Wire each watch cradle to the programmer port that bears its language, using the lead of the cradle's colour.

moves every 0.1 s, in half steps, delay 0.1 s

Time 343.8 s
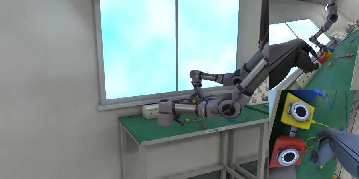C512 R604621669438576480578558478006t515532609i522562611m505544574r489540566l473538559e665565620 L564608584529562573463578449009t515471624i522437626m505457574r489460566l473462560e602572497

Rt500461510i503534508
Ri503525500
hold
Rt500494498
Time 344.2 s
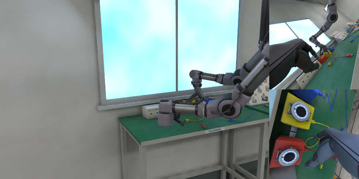C512 R604621669438576480578558478064t515493625i526601626m505544574r489540566l473538559e665565620 L564608584529562573463578449009t515471624i522437626m505457574r489460566l473462560e602572497

hold
hold
Rt508512501i500504498m500493498r501494499l501496500
Rt507525502i500502499
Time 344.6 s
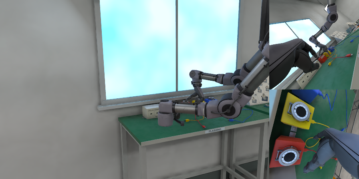C512 R604621669438576480578558478071t515488623i526603625m505544574r489540566l473538559e665565620 L564608584529562573463578449009t515471624i522437626m505457574r489460566l473462560e602572497

Rt505539502m500493498r500495500l501496501
Rt501535499i500503499m500497499r500498502l501497503
Rt502533495
Rt503531492
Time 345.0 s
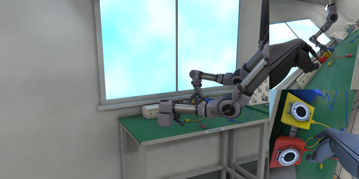C512 R604621669438576480578558478030t521524625i526602626m505536572r489533566l474532561e665565620 L564608584529562573463578449009t515471624i522437626m505457574r489460566l473462560e602572497

Rt503524492i500502499
Rt502515495
hold
Ri500504499
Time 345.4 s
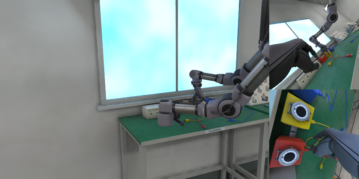C512 R604621669438576480578558478000t524555617i526602625m505535572r489533567l474531563e665565620 L564608584529562573463578449009t515471624i522437626m505457574r489460566l473462560e602572497

hold
hold
Ri500501499
hold
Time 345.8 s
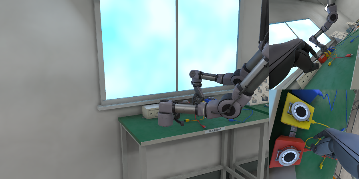C512 R604621669438576480578558478000t525557616i526604625m505535572r489533567l474531563e665565620 L564608584529562573463578449009t515471624i522437626m505457574r489460566l473462560e602572497

Ri500501499
Ri501504499
Rt500501499
hold
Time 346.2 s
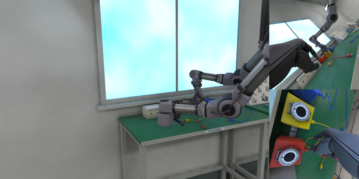C512 R604621669438576480578558478000t525557616i526601626m505535572r489533567l474531563e665565620 L564608584529562573463578449009t515471624i522437626m505457574r489460566l473462560e602572497

Ri500502499
Rt500501499
hold
Ri500504499
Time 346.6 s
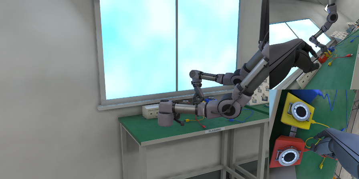C512 R604621669438576480578558478000t525558615i526602625m505535572r489533567l474531563e665565620 L564608584529562573463578449009t515471624i522437626m505457574r489460566l473462560e602572497

Rt500500499
hold
Rt496480507i499487501m500506501r499507499l499505498
Rt490446511i498485501
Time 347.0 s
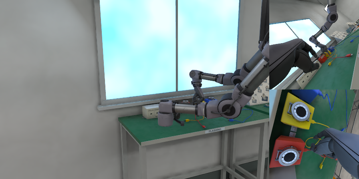C512 R604621669438576480578558478000t525559614i526605625m505535572r489533567l474531563e665565620 L564608584529562573463578449009t515471624i522437626m505457574r489460566l473462560e602572497

Rt491446509i499492500m500505501l499504499
Rt494460503i500504499m500503502l499502499
Rt498477499i501509500
Rt500484498i501507500m500502501
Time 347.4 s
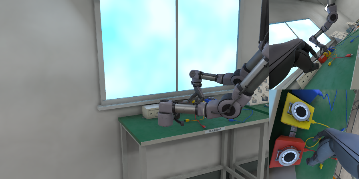C512 R604621669438576480578558478047t516505625i525593626m505542573r489540566l473537561e665565620 L564608584529562573463578449009t515471624i522437626m505457574r489460566l473462560e602572497

Rt500488498i501505500m500501500
Ri501505499
hold
hold
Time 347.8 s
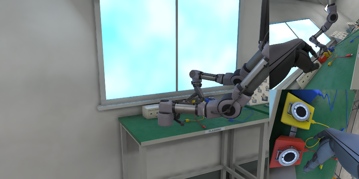C512 R604621669438576480578558478070t515488623i526604625m505544574r489540566l473537560e665565620 L564608584529562573463578449009t515471624i522437626m505457574r489460566l473462560e602572497

Rt508507501i500502499m500493498r501494499l501496500
Rt507518502i500499500
Rt505531503i500501500m500494498r500495500l501496501
Rt500537501i500504499r500497501l501498502
Rt501538495
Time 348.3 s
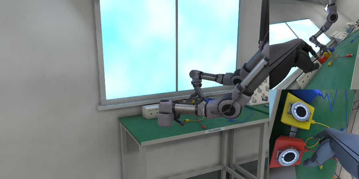C512 R604621669438576480578558478049t522505626i525601626m505537573r489534566l474533560e665565620 L564608584529562573463578449009t515471624i522437626m505457574r489460566l473462560e602572497

Rt502536491i500501499
Rt503527491i500498501
Ri499495501
Ri499494501
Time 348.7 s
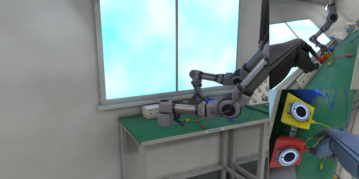C512 R604621669438576480578558478005t523550619i526604625m505536572r489532567l474532562e665565620 L564608584529562573463578449009t515471624i522437626m505457574r489460566l473462560e602572497

Ri500496500
Ri499495501
Ri499494500
Ri499494500
